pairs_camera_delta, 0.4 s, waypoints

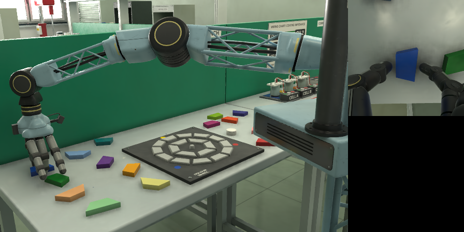R -442 161 1192, 4 96 27, 62 19 -76, 55, tips 0 -40 176, 30 125 157, 0 38 178, -30 125 157. Base. Camera 496, -3 -96 -29

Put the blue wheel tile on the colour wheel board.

position x=+0 y=+2 z=+0 rotation rx=-0.2 ry=+0.0 rz=-0.1 grip=-23 thumb thumb_x=+0 thumb_y=+13 thumb_z=+0 index index_x=+0 index_y=+1 index_z=+0 middle middle_x=+0 middle_y=-10 middle_z=+0 ring ring_x=+0 ring_y=+1 ring_z=+0 | base forward=+0 left=+0 turn_left=+0.0
